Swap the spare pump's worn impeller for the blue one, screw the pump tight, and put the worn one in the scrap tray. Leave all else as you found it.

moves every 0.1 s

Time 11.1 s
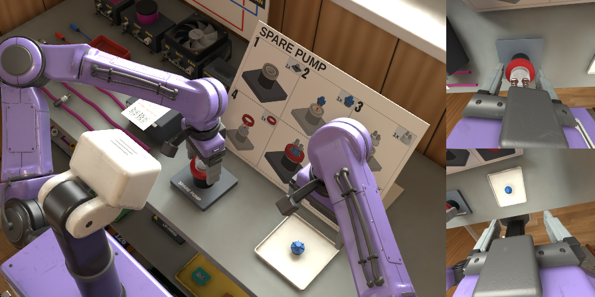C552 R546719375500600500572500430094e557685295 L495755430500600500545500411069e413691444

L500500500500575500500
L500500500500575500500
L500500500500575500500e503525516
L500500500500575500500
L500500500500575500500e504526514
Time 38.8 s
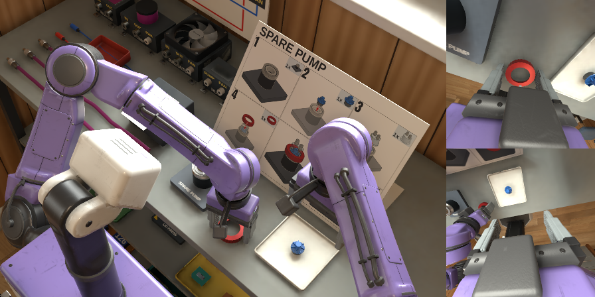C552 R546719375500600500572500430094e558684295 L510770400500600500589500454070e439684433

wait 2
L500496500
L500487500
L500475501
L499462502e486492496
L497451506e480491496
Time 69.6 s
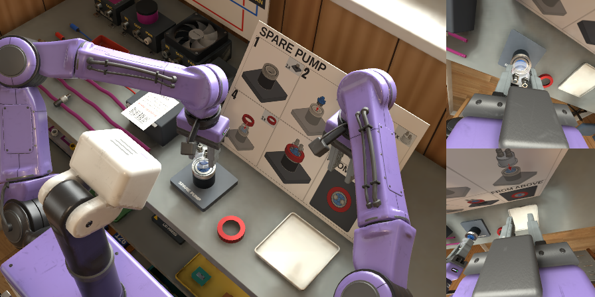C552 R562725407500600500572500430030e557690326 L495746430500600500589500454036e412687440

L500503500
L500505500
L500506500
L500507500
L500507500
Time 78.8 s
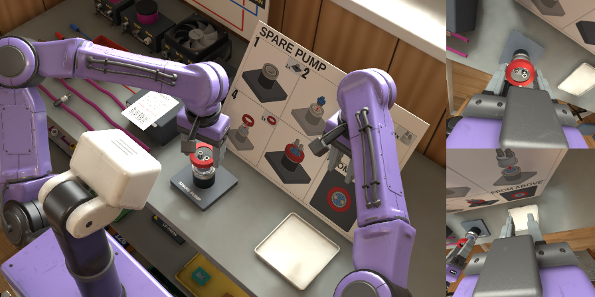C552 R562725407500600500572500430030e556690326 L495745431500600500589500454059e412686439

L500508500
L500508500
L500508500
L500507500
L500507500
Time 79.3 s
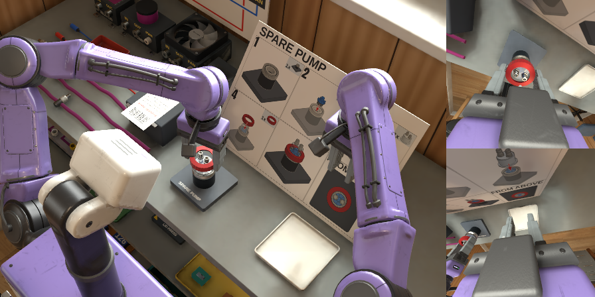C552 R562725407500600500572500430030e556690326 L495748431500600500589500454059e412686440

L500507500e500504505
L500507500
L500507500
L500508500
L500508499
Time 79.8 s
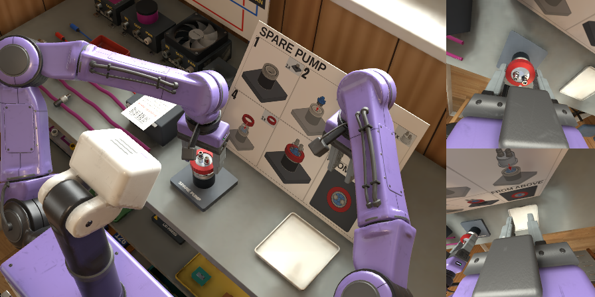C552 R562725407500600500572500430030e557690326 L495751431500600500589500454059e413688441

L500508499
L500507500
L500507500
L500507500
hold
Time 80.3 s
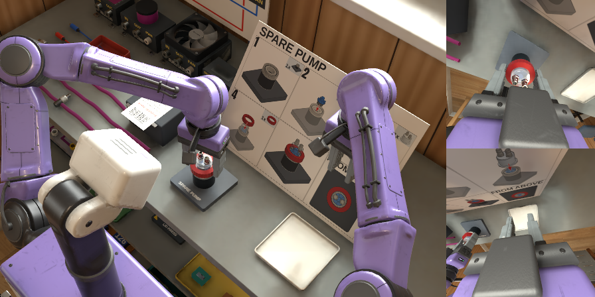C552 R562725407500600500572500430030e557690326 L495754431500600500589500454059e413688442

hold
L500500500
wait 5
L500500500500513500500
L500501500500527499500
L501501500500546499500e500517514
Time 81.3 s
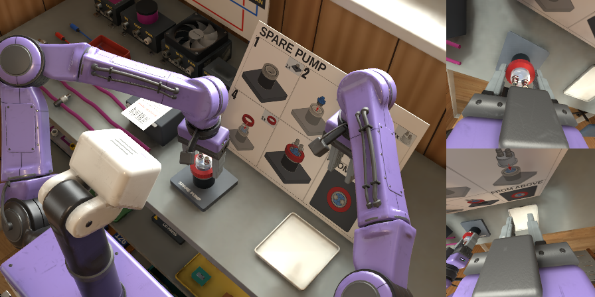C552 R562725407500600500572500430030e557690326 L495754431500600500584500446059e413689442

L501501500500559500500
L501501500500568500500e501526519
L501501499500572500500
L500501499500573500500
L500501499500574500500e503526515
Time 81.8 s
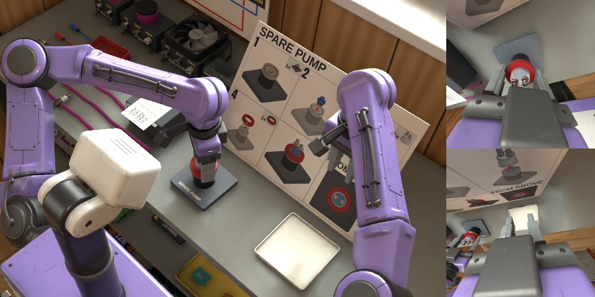C552 R562725408500600500572500430030e557690326 L495754430500600500517500401059e414697448

L500501499500574500500
L500501499499574500500
L500501499499574500500e505525513
L500501499499574500500
L500501499499574500500
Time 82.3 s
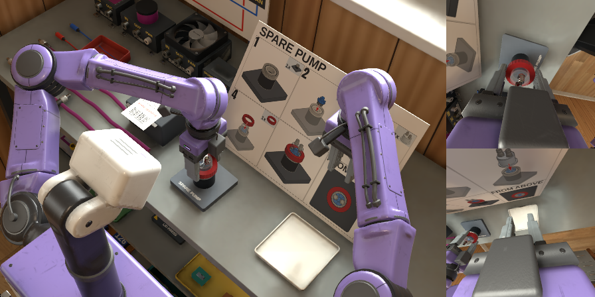C552 R562725407500600500572500430030e557690326 L495754430500600500429500430059e415706453

L500501499499574500500e506525510
L500501499500574500500
L500501499500574500500
L500501499500574500500e506525508
L500501499500575500500
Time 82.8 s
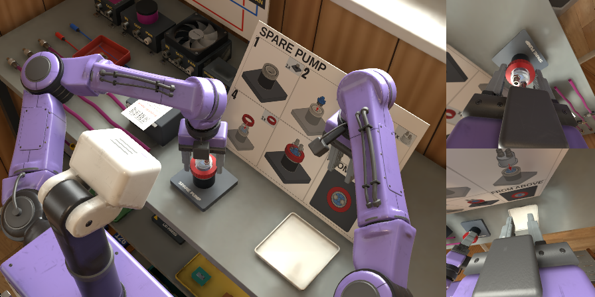C552 R562725408500600500572500430030e557690326 L495754430500600500402500518059e417714456

L500501499500575500500
L500501499500574500500e507525506
L500501500500574500500
L500501500500574501500
L500501500500574501500e510526504
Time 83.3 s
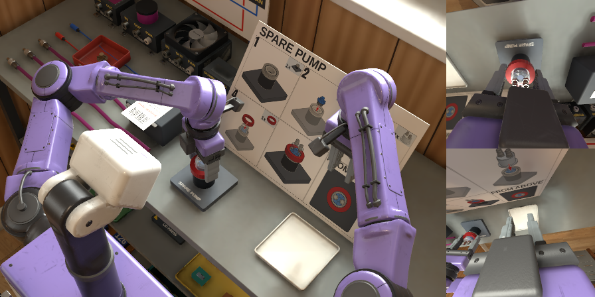C552 R562725408500600500572500430030e557690326 L495754430500600500459500591059e420723458

L500501500500573500500
L500501500500567500500e507519502
L500501500500557500500
L500501500500539500500e502503500
L500501500500522500500
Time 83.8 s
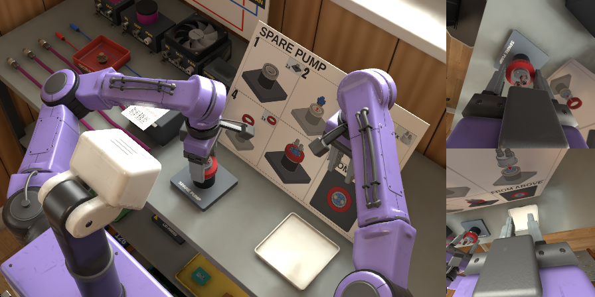C552 R562725407500600500572500430030e557690326 L495754431500600500539500592059e422730459

hold
hold
hold
hold
L500501500500500500510
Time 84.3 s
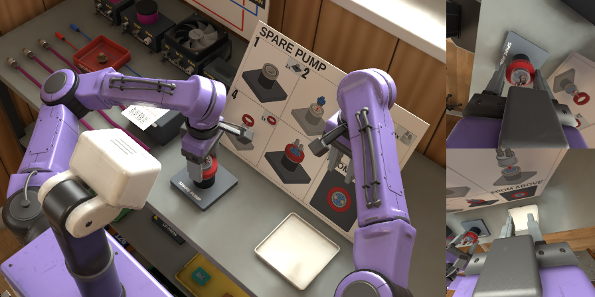C552 R562725407500600500572500430030e557689326 L495754431500600500547500588059e422729459

hold
L500500500500498500500
L500500499500487500500
L500500499500473500500
L500500499500455500500
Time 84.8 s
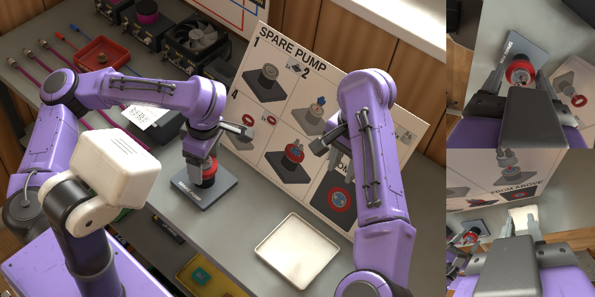C552 R562725407500600500572500430030e557689326 L495755430500600500538500592069e422728459

L500499500500441500500e491481498
L500499500500432500500
L500499500500428500500
L500499500500426500500e492477495
L500500500500426500500
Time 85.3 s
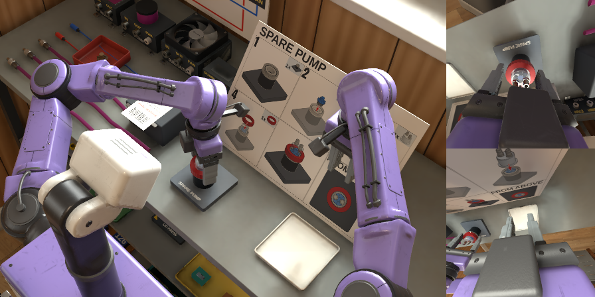C552 R562725407500600500572500430030e557690326 L495755430499600500457500590069e419720458

L500500500500426500500
L500500500500426500500e493478494
L500499500501426500500
L500499500500426500500e494479493
L500499500500426500500
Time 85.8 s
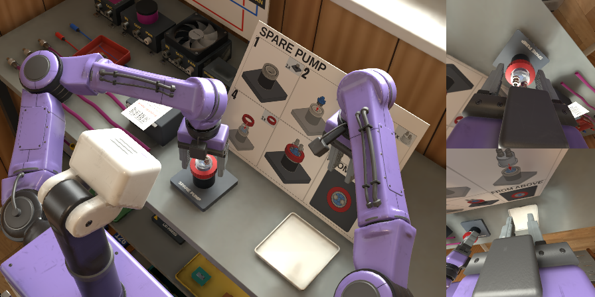C552 R562725407500600500572500430030e557689326 L495754430500600500401500516069e416711455

L500500500500426500500e495479491
L500499500500426500500
L500500500500426500500e495479490
L500499500500426500500
L500500500500426500500
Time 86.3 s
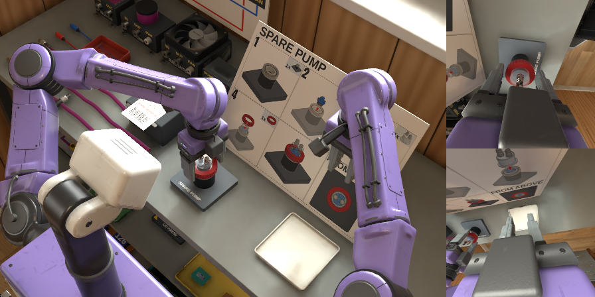C552 R562725407500600500572500430030e557690326 L495754430500600500431500428069e414703452

L500500500500426500500e497477487
L500499500500425500500
L500499500500425500500e498477485
L500499500500425500500
L500499500500426500500e499475482
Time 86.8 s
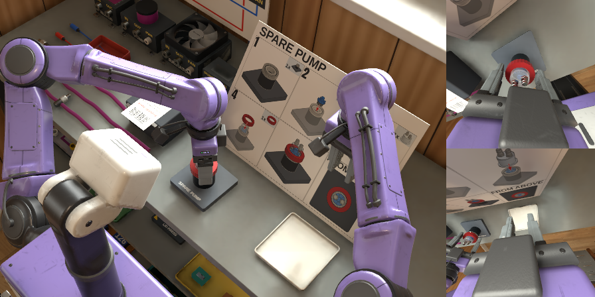C552 R562725407500600500572500430030e557690326 L495754430500600500521500402069e413694446

L500499500500427500500
L500499500500434500500e500477481
L500500500500443500500
L500500501500461500500
hold
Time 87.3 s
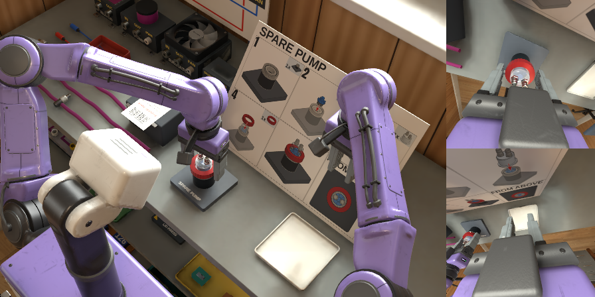C552 R562725407500600500572500430030e557689326 L495754430500600500586500449069e413685439

hold
hold
hold
hold
L500500500500500500460
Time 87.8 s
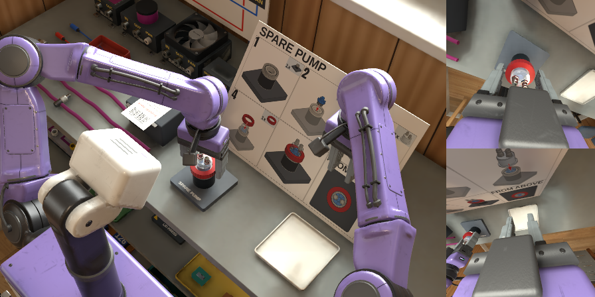C552 R562725407500600500572500430030e557689326 L495754430500600500590500456068e413684438

L500500500500500500460
L500500500500500500460
L500500500500500500490
L500500499500502500490
L500500499500513500490
L500500499500527500500e499512510
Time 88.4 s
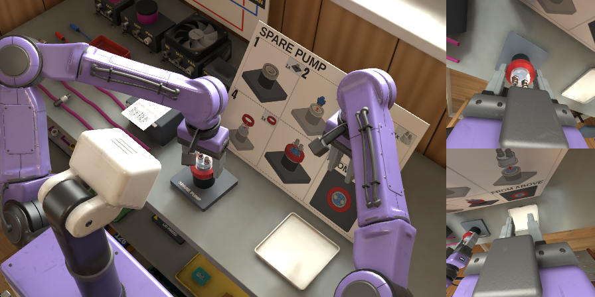C552 R562725408500600500572500430030e557689326 L495754431500600500587500451059e413685438

L500500499500545500500
L500500499500559500500e499524520
L500500499500568500500
L500500499500572500500
L500500499500574500500e502526519
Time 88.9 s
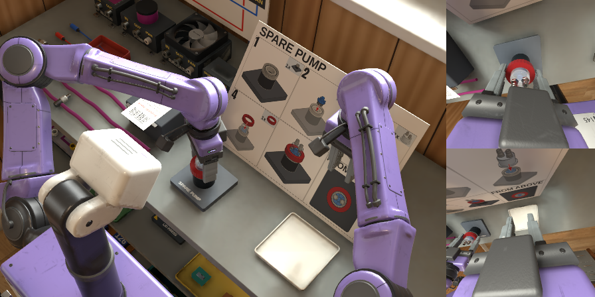C552 R562725408500600500572500430030e557690326 L495754430500600500528500404059e413692445

L500500499500574500500
L500500499500574500500e503527517
L500500500500574500500
L500500500500574500500
L500500500500574500500e504524513
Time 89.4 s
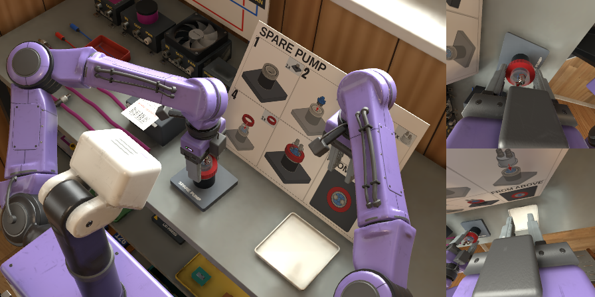C552 R562725408500600500572500430030e557690326 L495754430500600500437500422059e414701451

L500500500500574500500
L500500500500574500500
L500500500500574500500e505523510
L500500500500574500500
L500500500500575500500e506525509
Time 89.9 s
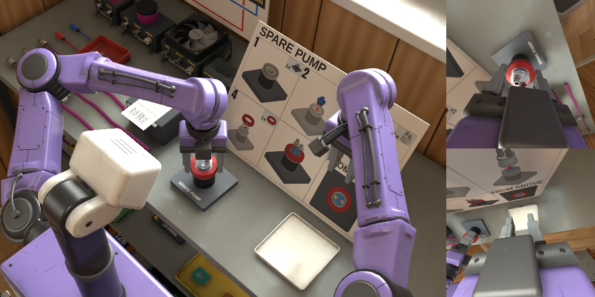C552 R562725407500600500572500430030e557690326 L495754430500600500400500508059e416710455

L500500500500575500500
L500500500500575500500
L500500500500574500500e507525507
L500500500500574500500
L500500500500574500500
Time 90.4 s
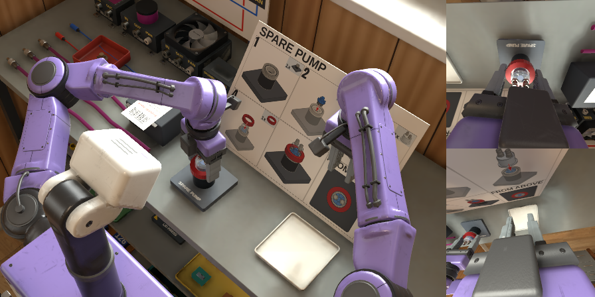C552 R562725408500600500572500430030e557690326 L495754430500600500450500587059e418719458

L500500500500574500500e509526505
L500500500500573500500
L500500500500567500500
L500500500500557500500
L500500499500539500500
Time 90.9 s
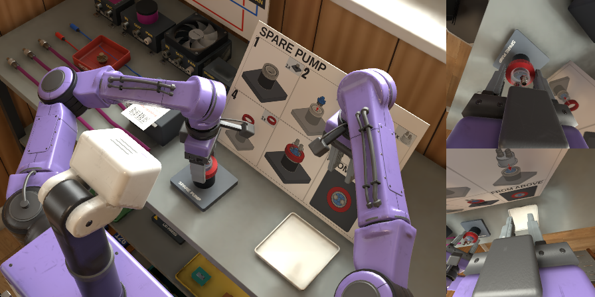C552 R562725407500600500572500430030e557689326 L495755431500600500535500594059e421727459

L500500499500522500500
hold
hold
hold
hold
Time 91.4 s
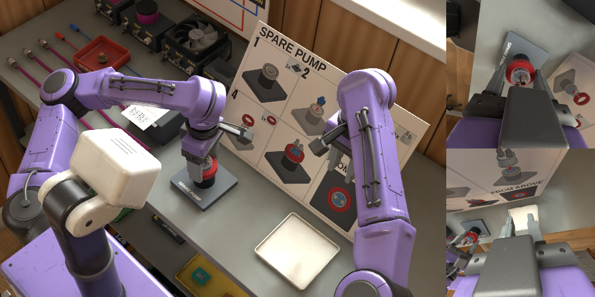C552 R562725408500600500572500430030e557689326 L495755431500600500547500588059e422729459

L500500499500500500510
L500500499500500500509
L500500500500498500500
L500500501500487500500
L500500501500473500500e498493499
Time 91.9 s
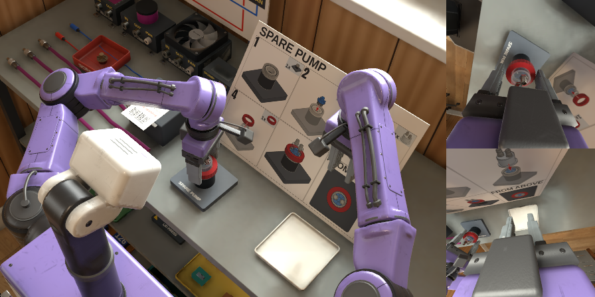C552 R562725408500600500572500430030e557689326 L495755430500600500542500591068e422729459

L500500500500455500500
L500499500500441500500
L500500499500432500500e492478497
L500499500500428500500
L500500500500427500500
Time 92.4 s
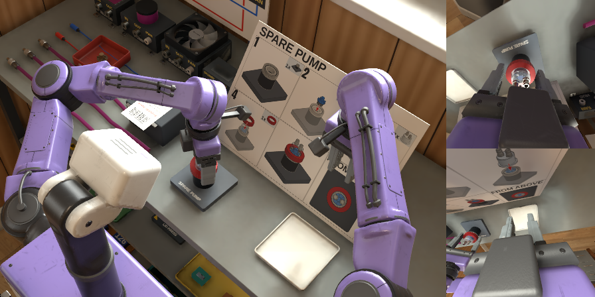C552 R562725407500600500572500430030e557689326 L495755430499600500466500594068e420722458

L500500500500426500500e492478495
L500500500500426500500
L500499500500426500500
L500499500500426500500e493478493
L500499500500426500500
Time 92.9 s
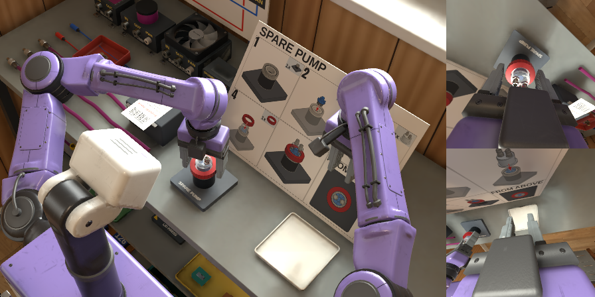C552 R562725407500600500572500430030e557690326 L495755430500600499403500526068e417713456

L500500500500425500500
L500500500500426500500e495479491
L500500500500426500500
L500499500500426500500e496479490
L500499500500426500500
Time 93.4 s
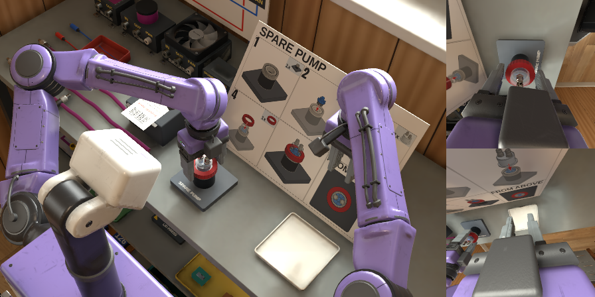C552 R562725407500600500572500430030e557690326 L495755430500600499424500435068e414705453

L500499500500426500500e497477488
L500500500500426500500
L500500500500426500500e497477486
L500500500500425500500
L500499500500425500500e499476483
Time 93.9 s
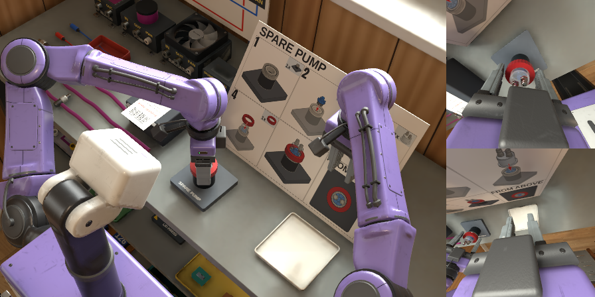C552 R562725407500600500572500430030e557690326 L495755430501600500511500401068e413696448

L500499500500425500500
L500499500500427500500e500476481
L500499501500434500500
L499500501500443500500
L499500501500461500500
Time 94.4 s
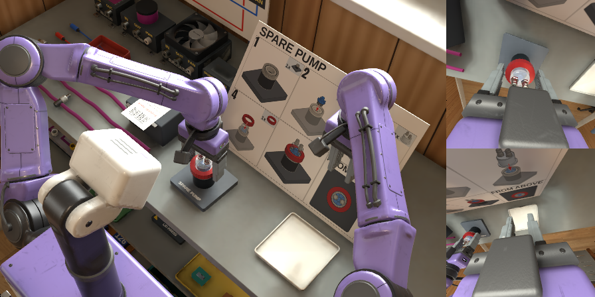C552 R562725407500600500572500430030e557690326 L495755430500600500583500445068e413687440

hold
L500500500500491500500
L500500500
hold
hold
L500499500500500500460
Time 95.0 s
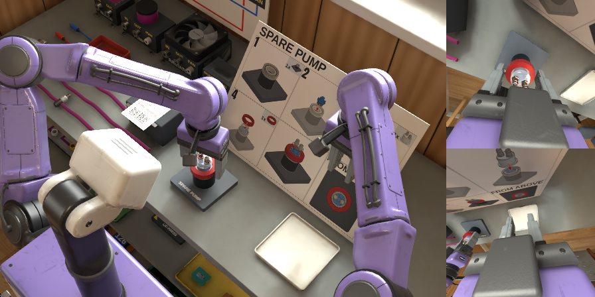C552 R562725407500600500572500430030e557690326 L495755430500600500590500456068e413684438

L500500500500500500460
L500500500500500500460
L500500500500500500490
L500500500500502500490
L500500500500513500490e500507507
L500500500500527500500
